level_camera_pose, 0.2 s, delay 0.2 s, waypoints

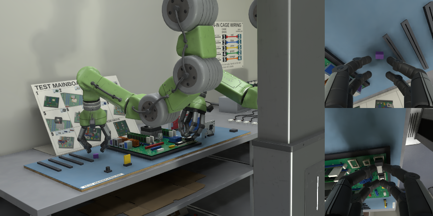R 81 341 1431, -30 92 -25, 62 -1 -79, 11, tips 18 -12 147, 18 15 147, -18 8 147, -18 -4 147. L -254 352 1344, -2 98 20, -99 0 -12, 30, tips 18 23 146, 18 -23 146, -18 -23 147, -18 23 147. Base. Camera 1258, -1 16 99, 100 4 0
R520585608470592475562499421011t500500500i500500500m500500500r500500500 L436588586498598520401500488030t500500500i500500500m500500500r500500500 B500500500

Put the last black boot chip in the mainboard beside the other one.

R521587608470592475562499421000t500504498i500492498m500494498r500505498 L436588586498598520401500488031t500500501
